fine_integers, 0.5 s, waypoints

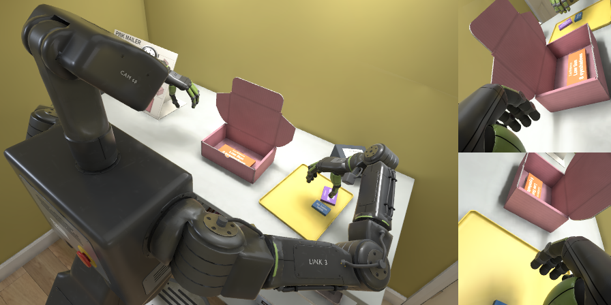R 546 -275 915, 0 1 -100, 23 97 1, 66, tips 14 6 124, 21 87 126, 4 88 126, -12 88 122, -27 86 110. L 550 317 968, 9 -19 -98, -43 88 -21, 52, tips 15 -13 124, 21 -80 125, 4 -80 125, -13 -81 122, -27 -83 109. Base. Camera -123 -347 1565, 62 41 -67, 59 -80 7
54561,-27475,91486,-3649,-31175,-151,6647,1446,605,12447,2117,8740,12560,400,8764,12557,-1230,8779,12154,-2697,8645,10997,54967,31669,96752,-6954,30045,-3191,5174,1475,-1347,12423,2129,-8014,12538,436,-8027,12542,-1251,-8074,12198,-2739,-8298,10939,0,0,0

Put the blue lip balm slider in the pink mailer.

54683,-29934,90846,-2129,-31372,-91,6621,1452,620,12449,2113,8729,12559,402,8750,12557,-1227,8872,12152,-2760,8947,10952,54961,31683,96751,-6953,30048,-3202,5167,1489,-1321,12423,2125,-8035,12539,440,-8034,12538,-1248,-8095,12200,-2735,-8318,10936,0,1,-1
